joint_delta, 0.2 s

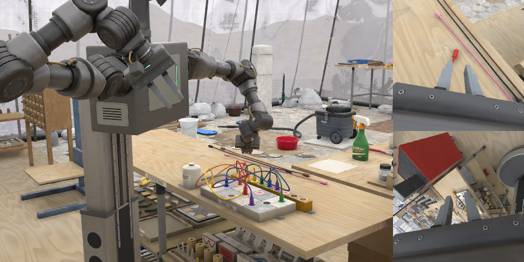R joints 147 85 -97 138 -79 36 34, 357 -361 502, 37 47 -80, -70 -42 -57, 24. L joints 67 75 -125 103 -83 -46 66, 169 703 94, -28 71 -64, 95 32 -6, 24. Torso joints 911. Base. Camera 882 -1325 659, -42 88 -21, 90 43 -2

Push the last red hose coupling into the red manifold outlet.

R502502502504499502502500 L433422445408542470577500 T501 B500500500
